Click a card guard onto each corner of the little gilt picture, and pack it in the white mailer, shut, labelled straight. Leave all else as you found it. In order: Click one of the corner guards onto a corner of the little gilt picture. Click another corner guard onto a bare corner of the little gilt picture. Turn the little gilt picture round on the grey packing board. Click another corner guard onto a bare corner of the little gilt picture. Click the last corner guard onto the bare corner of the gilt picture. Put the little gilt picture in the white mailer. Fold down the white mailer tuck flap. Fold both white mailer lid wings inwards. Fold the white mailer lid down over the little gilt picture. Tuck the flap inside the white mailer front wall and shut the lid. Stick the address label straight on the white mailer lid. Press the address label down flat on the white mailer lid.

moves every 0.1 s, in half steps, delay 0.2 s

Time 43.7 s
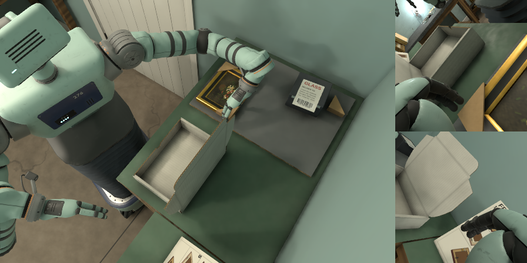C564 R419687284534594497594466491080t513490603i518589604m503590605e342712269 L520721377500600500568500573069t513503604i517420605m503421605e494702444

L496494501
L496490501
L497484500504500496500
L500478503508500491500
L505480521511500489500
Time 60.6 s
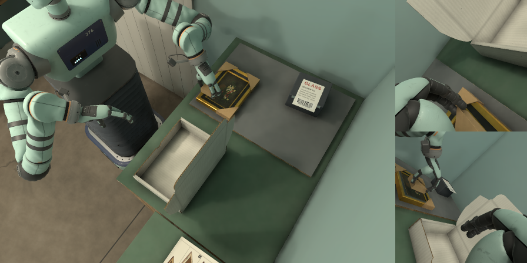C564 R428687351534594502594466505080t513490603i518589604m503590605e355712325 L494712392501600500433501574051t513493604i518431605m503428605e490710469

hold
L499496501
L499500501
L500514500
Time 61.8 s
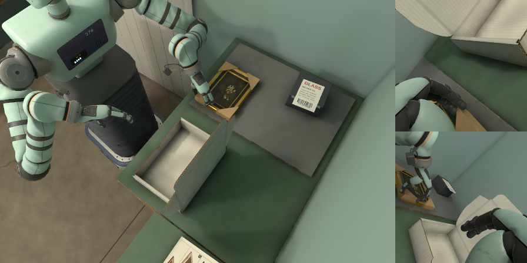C564 R428687351534594502594466505080t513490603i518589604m503590605e355712325 L492720391500600500434500575051t513493604i518431605m503428605e487715471

hold
hold
L500496503
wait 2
Lt500499500
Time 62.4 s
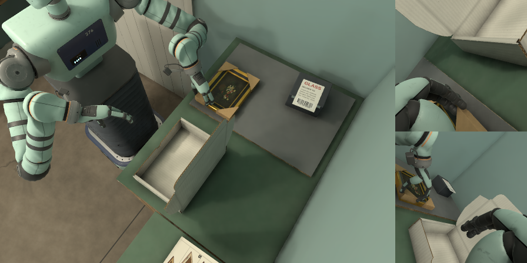C564 R428687351534594502594466505080t513490603i518589604m503590605e355712325 L492720391500600500434500575051t513494604i518431605m503428605e487715471

Lt500501500i500497500m500499500
L499498501t500505500i500493500m500495500
Lt499507500i500490500m500493500
Lm500494500
Lm500496500
hold
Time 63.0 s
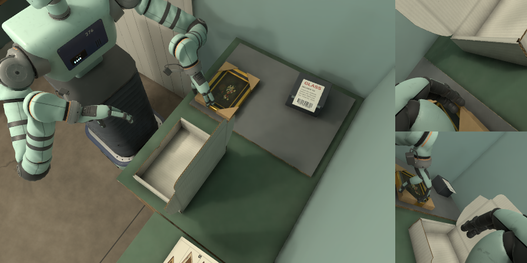C564 R428687351534594502594466505080t513490603i518589604m503590605e355712325 L492720391500600500434500575065t513499604i518422605m503422605e487715471

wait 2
L499494501
L499490501499500499500
L499484501496500496500
L500478500491500492500
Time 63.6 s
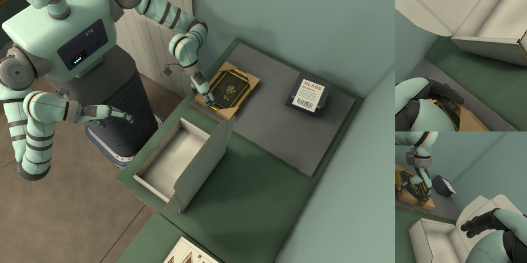C564 R428687351534594502594466505080t513490603i518589604m503590605e355712325 L492720391500600500434500575068t512501604i518421605m503420605e487715471

L515482490487500487500
L529490478484500488500e486520495
L521504484490500493500e486520497
L506514494e489516503
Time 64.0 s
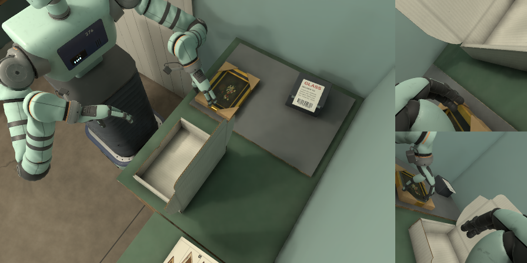C564 R428687351534594502594466505080t513490603i518589604m503590605e355712325 L496717388508599491435512575068t512501604i518421605m503420605e486717471

L499518501e492514506
L497518503
L499520501t501500500
L500524500
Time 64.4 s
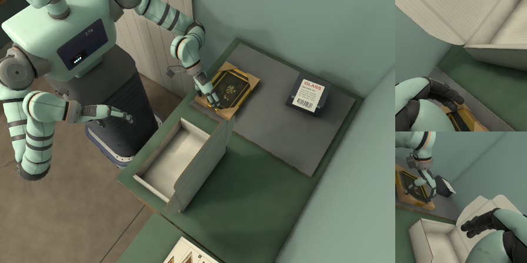C564 R428687351535594502594465505080t513490603i518589604m503590605e355712325 L497719387509599490435513574067t512500604i518421605m503420605e485719471

L501524501
hold
Lt502501501
Lt502501501
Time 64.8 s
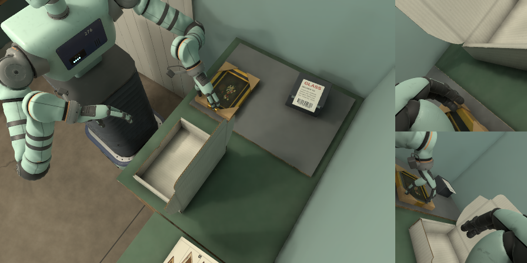C564 R428687351534594502594465505080t513490603i518589604m503590605e355713325 L497719387507599491434511575067t512500604i518421605m503420605e485719471

R509498503499498501500 L499518501
R541506501497492511500 L497492503
R576514499498484523500 L492460503496502496500t503502500
R603520503496476533500e595462508 L473424499497510497500t501501500
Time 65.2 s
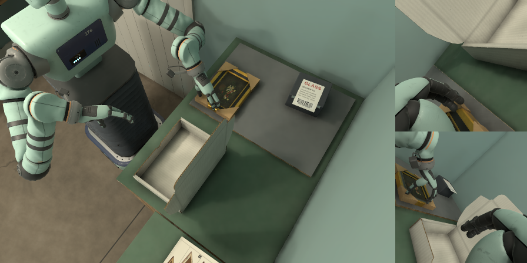C564 R432688351531595502595469507080t513490603i518589604m503590605e358711325 L497719387507599492434511575067t513501605i518421605m503420605e485718470

R612524505494472535500e612458522 L452402498501520501500
R599522507492476531500e598460528 L445398497506524503500t499499500
R576518504493482521500 L443398495507524504500
R540508502496490510500 L445398494507522504500
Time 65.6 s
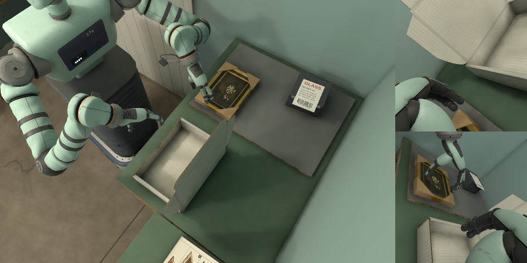C564 R454694351505600502596495526080t513490603i518589604m503590605e380702328 L489700386506600492444510582068t514502605i518421605m503420605e492705464

R510500501 L448402494507522504500e521402464
R499498501499500499500 L455416495506520503500e509422467
L466438495506514503500e504444476
L482466499
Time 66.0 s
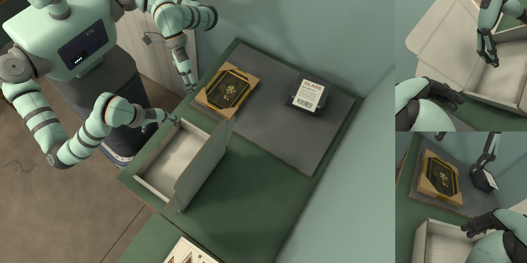C564 R460696351500600500595500531080t513490603i518589604m503590605e385699330 L478680385503600497458504591068t513501605i518421605m503420605e497684457

hold
hold
hold
hold
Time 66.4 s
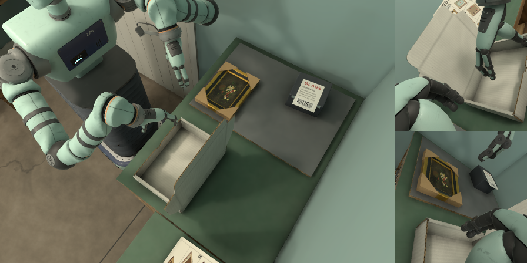C564 R460696351500600500595500531080t513490603i518589604m503590605e385699330 L476676385502600498461502592068t513501605i518421605m503420605e497679456

hold
L497498500
R496496501 L496498499
hold
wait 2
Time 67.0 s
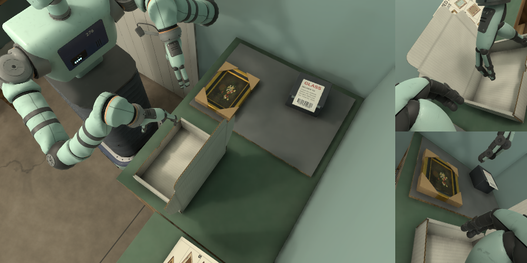C564 R459695351500600500595500530080t513490603i518589604m503590605e385699330 L476677384502600498461502592068t513501605i518421605m503420605e497679455

B498500505
B494500519
L497496506 B489499534
B487499540
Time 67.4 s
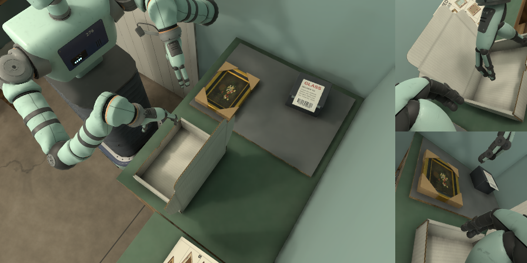C564 R461696354500600500594500533080t513490603i518589604m503590605e387699331 L477677387502600499458502591068t513501605i518421605m503420605e496679459

B489499533
B495500518
hold
hold
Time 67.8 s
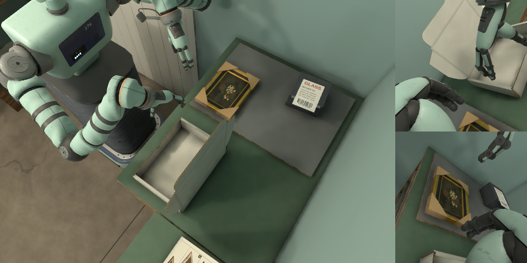C564 R465695367500600499591500542080t513490603i518589604m503590605e394699336 L478676403503600498450503586068t513501605i518421605m503420605e491679474

hold
hold
hold
hold
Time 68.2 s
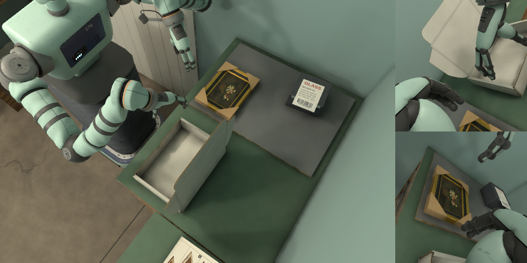C564 R466696366500600500591500542080t513490603i518589604m503590605e394699336 L479677401502600499450502587068t513501605i518421605m503420605e491679474

R500498500
hold
hold
R528510511498516490500t500501501i500499501m500498500 L526514511497500494500i500502500m500502500
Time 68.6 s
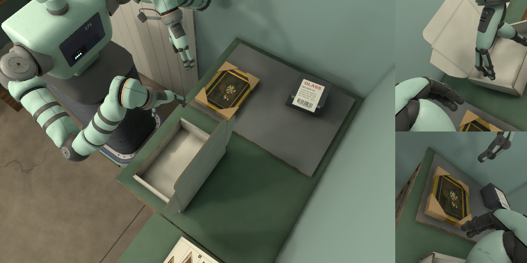C564 R466695366500600500591500542080t513490603i518589604m503590605e395699336 L479677401502600499450502587068t513501605i518421605m503420605e491679474

R565526522495532482500t500507501i500493501m500493500 L557534522494500492500t500496500i500505500m500505500
R591538530494542477500t500511501i500488501m500488500 L581548528493500487500e480604517
R605542535490550473500t500508501i500490500m500488500 L594556530491500486500e466618512
R609546536485552472500t500506500i500494499m500495500 L598560531493498485500i500503500e456614511
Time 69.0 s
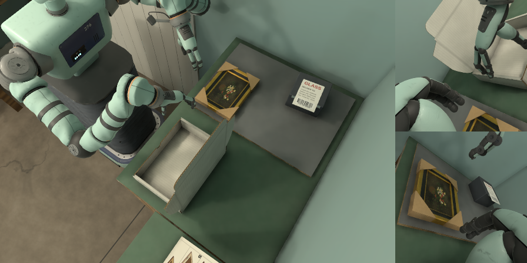C564 R479701369510599497597491522074t513496604i518581607m503583605e400705345 L490683405508600495451509587061t513498605i518425605m503424605e489693478

R605542538484550471500t500505500i500500499m500496500e542492554 L597560532493498482500t500492500i500506500m500503500
R588534533485542475500t500501500m500499500e540468533 L597560532493498482500t499500500i500501500m500501500
R565526522487532482500t500508500i500495500m500496500e536468532 L598560531491498483500t499501499i500498500m500499500
R536512509491518489500t500502500i500498500m500499500 L597560530491500483500m500499500
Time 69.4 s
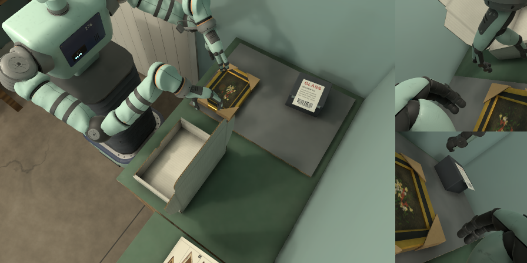C564 R503711377524595480596473488061t513502605i518576605m503576605e409704357 L513697411519598488451519585053t513493605i518429605m503427605e480715481

Rt500507500i500496500m500498500 L595558528493500482500t500501500
Rt500498500i500501500m500501500 L578546523494498483500i500499500
L557534516496498487500
Ri500502500 L530516509
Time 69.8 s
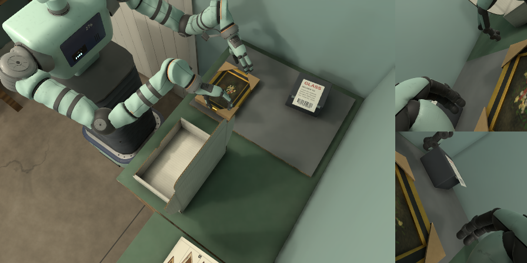C564 R508713378526593475593469482054t513507605i518573605m504574605e411702360 L534710418529594483454529584058t512496605i518426605m503426605e474723486

R497498500
hold
L496496499
hold
hold
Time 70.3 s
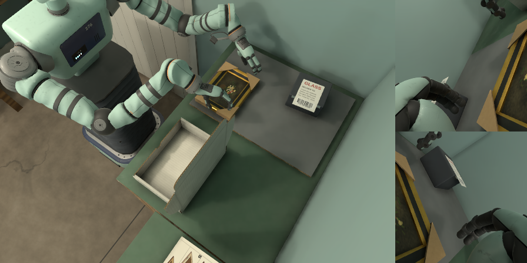C564 R508713378527593475593468482058t513504605i518574605m503575605e411702360 L538713419532593482454532583058t513496605i518426605m503426605e474723487

hold
L497494497
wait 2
L497496500
hold
R497506500 L497506500
R499522501500502500500 L496522499
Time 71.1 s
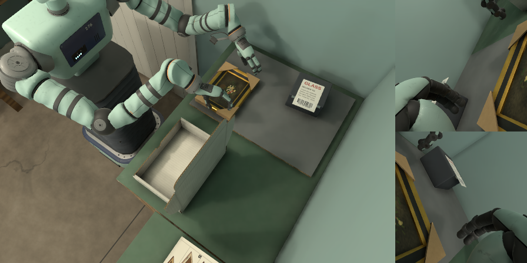C564 R508713378527593475593468482058t513504605i518574605m503575605e411702360 L538713419532593482454532583058t513496605i518426605m503426605e474723487

R499530501 L496530499
R500532503 L494530497
R501524504 L493524496
R502512507 L490512493
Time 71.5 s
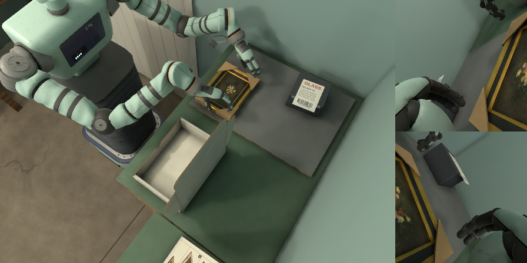C564 R508718378526593474593469481058t513504605i518574605m503575605e411705361 L538718418532593482454532583058t513496605i518426605m503426605e471726488

R503504508 L490502490
R503498508 L490498490
R504496510 L490496490
R504496510 L490496490
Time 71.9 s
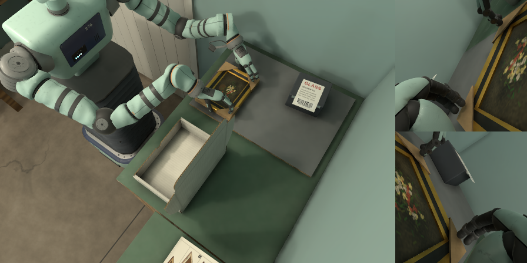C564 R509722380526593474593469481058t513504605i518574605m503575605e411705363 L536721417532593482454532583058t513496605i518426605m503426605e470728487

R503496508 L491496492
Rt505503500 Lt505498500
hold
Rt508504501 Lt508496500
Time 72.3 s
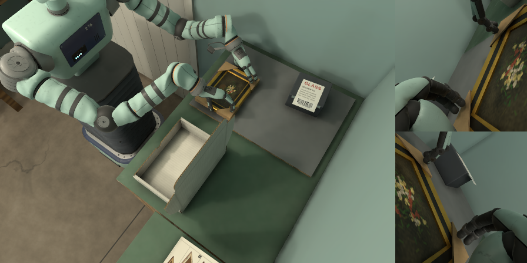C564 R511722381526593474593469481061t508501604i518574605m503575605e412704364 L535722415532593482455531583060t508498604i518426605m503426605e470728486

Rt508505501 Lt509495501
R496494504t509505501 L494494494t510495501
R494490506t510506501 L494490494t510495501
R496478504503502497500t511506501 L493478493497498500500t511494501
R496460501t512507501 L493460493t512493501
R490444493 L487442485t513492501
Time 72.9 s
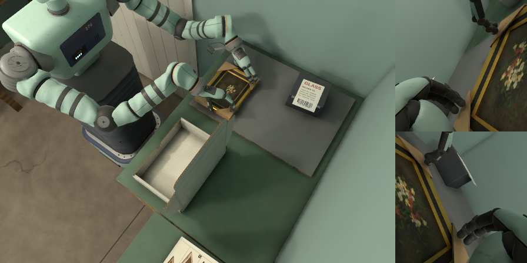C564 R510721381526593474593468482061t508501604i518574605m503575605e412704363 L536721415532593482455531584061t508499604i518426605m503426605e470727486

R481428479500500500500t513508501e502468477 L477428469t513491501
R471430458t514509501e492466456 L465430450t514491501e518470447
R461448440e479484449 L455446431t514491500e509478436
R455470429t514510500e469502448 L448468419t514491500e499486435
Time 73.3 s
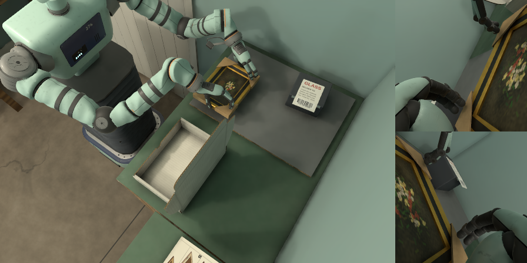C564 R508709377527593474593468482061t509501604i518574605m503575605e411699357 L533709411532593482455532583060t509498604i518426605m503426605e474722480

R454484424t515510500e460510447 L446482415t515490500e492492436
R452492426t515510500e455510448 L446490415
R451494424t515510500 L443494415t515490500
R451494424t515510500 L442492413t516490500
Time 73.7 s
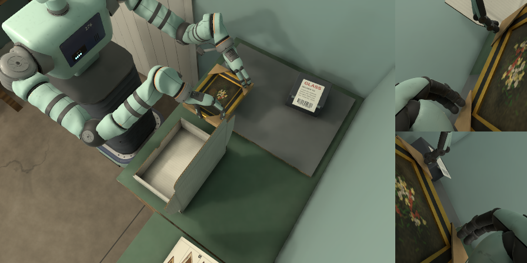C564 R498704360527593474593468482059t510503604i518574605m503575605e402701344 L524704395532593482455532583059t510498604i518426605m503426605e473720467

R451494424t515510500 L442492413t516489500
R451494424 L443494415
R454496424t516511500 L445494413
R454496424 L443492412t515489500e494466449
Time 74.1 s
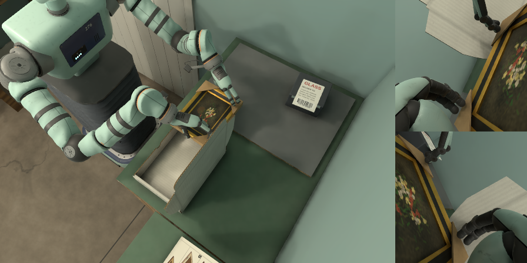C564 R487704342527593474593468482059t511503604i518574605m503575605e389703334 L513704377533593482455532584059t511497604i518426605m503426605e470717455

R452494426503500500500 L442492413t516489500e505454457
R452494429m500499500 L445494416e501452456
R454494427t516512499 L444494417e501444453
R458494434t516512499 L448492424e502442458
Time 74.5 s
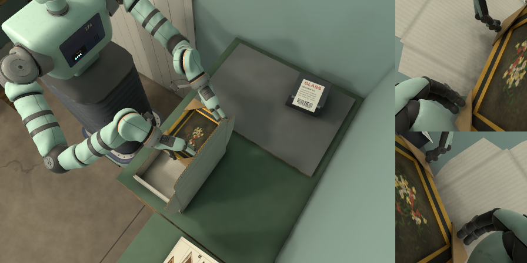C564 R477705323527593475593468483059t512503604i518574605m503575605e376702326 L503704358533593483455531584058t512496605i518426605m503426605e469709446

R467494451 L458492440e498448462
R480494472t516511499 L470494459497496503500e495464470
R493492493t516511499 Le494480483
Lt516490499
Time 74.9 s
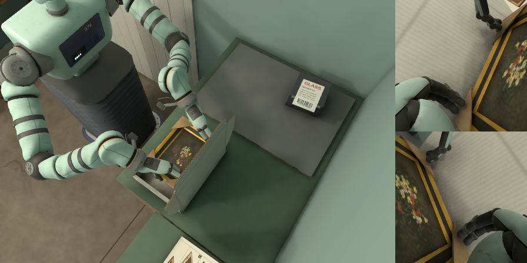C564 R468705308527593475593468483057t512504604i518574605m504574605e367701322 L495704344533593483455532583057t512496605i518426605m503426605e470699439

Rt516511499 L493492499
hold
hold
hold
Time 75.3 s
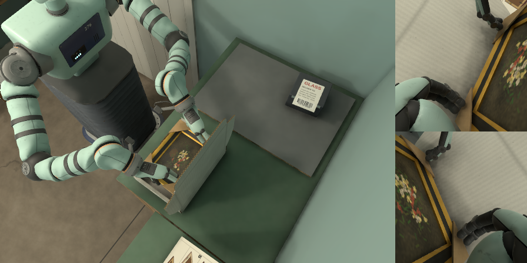C564 R467705307527593475593468483057t513504604i518574605m504574605e367701322 L494704343533593483454532583057t512495605i518426605m503426605e470698439

hold
hold
R506514511 L493516499t516491499
R506536511501500499500 L492538500499496501500
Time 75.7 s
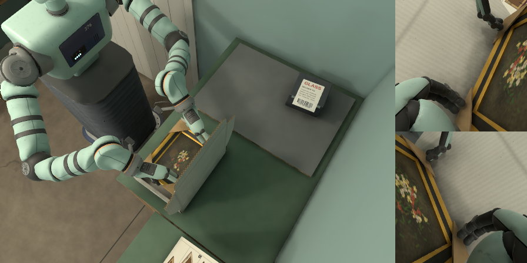C564 R467705307527593475593469483057t513504604i518574605m504574605e367701322 L494704343533593483454532583057t512495605i518426605m503426605e470698439

R506548511 L493548502
R506550511501500499500t516510500 L493550502497496500500
R504544510501500499500 L493544502
R504536510501500499500 L493536502497496503500
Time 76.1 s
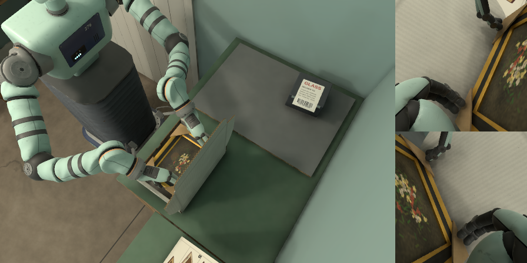C564 R468716307527593475594468484058t513504604i518574605m504574605e365706324 L494715343533593483453532583058t513496604i518426605m503426605e469704441

R504524510t514511499 L493524499
R504512510 L493514499499496501500
R502506510 L493506499
R502502510 L494502500
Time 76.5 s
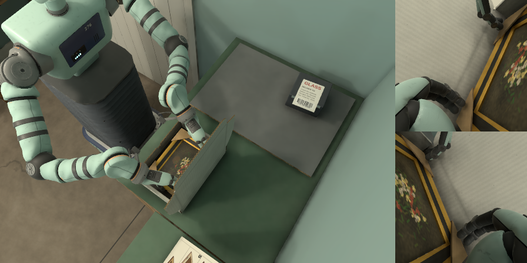C564 R468722307528593475594468485057t514504605i518574605m504574605e364709325 L494722344533593483452532582058t513496604i518426605m503426605e468707442

R500498506t513509499 L496498501
R499498501 L497496506
R496498499t512508499 L500496508t513491499
R496498499t510507499 L503494508
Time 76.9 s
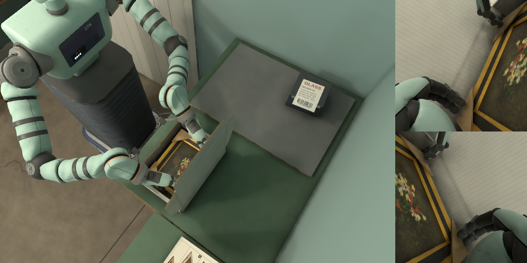C564 R468723307528593475594468485055t516507605i518574605m504574605e363709325 L495723345533593483452532582057t516495605i518426605m503426605e468708443

Rt508505500 Lt508493499
Rt505503500 Lt506495500
Rt504502500 Lt504496500
Rt503501500 Lt503497500
Rt502500500 Lt502497500
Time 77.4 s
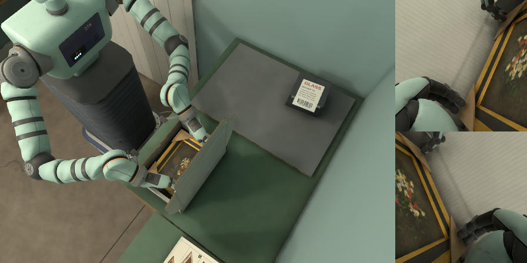C564 R467723306528593476594468485054t519508605i518574605m504574605e363709325 L495723346533593483452532581055t520493605i518426605m503426605e468709444

Rt501499500 Lt501498500
Rt500499500 Lt499498500
R499496504t499499500 Lt498499500
Rt499499500 Lt497499500
Rt498498500 Lt497500500
Rt498498500 Lt497501500
R500492503t497498500 L500494503t497502500
R499468501 L500470503t498503500
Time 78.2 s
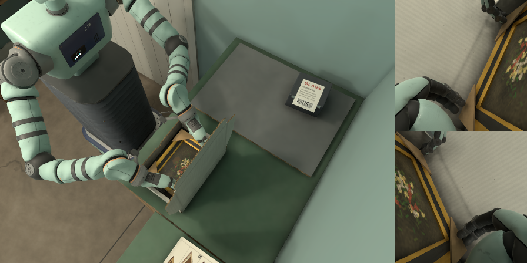C564 R467723306528593476593468484056t516505605i518574605m504574605e363710325 L495722345533593483451532581055t515493605i518426605m503426605e468708444

R497440503t498499500 L497440506e511474491
R490418516501504493500 L486420514497504500500e516476498
R484408531504508484500 L474412527493508502500t499501500e516486507
R471420556508514474500 L454420547489512500500
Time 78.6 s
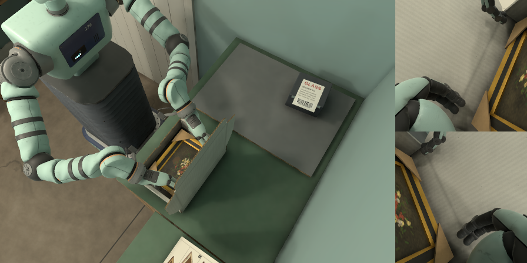C564 R467712307530592476592466483058t513504605i518574605m504574605e363706323 L494712346533593482452533582057t513495605i518426605m503426605e470705443

R457438576509520464500 L437432562486516500500
R459454571508520466500 L432440568483518500500
R470464554505516472500 L429442568483520503500
R484480531504510484500 L429442568485520504500
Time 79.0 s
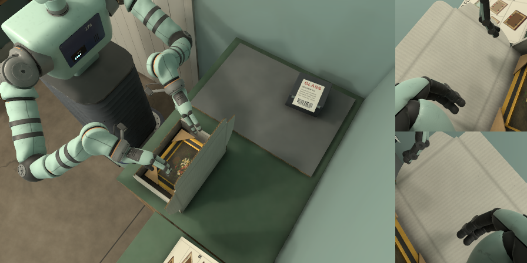C564 R459698320547585476579448469058t513504605i518574605m504574605e358710325 L481696357530590468462542582058t513496605i518426605m503426605e472709450

L430442566485520504500e508510527
R500498503500500500500 L432444565483518506500e509506522
L432444565483518506500
L441452555487516504500
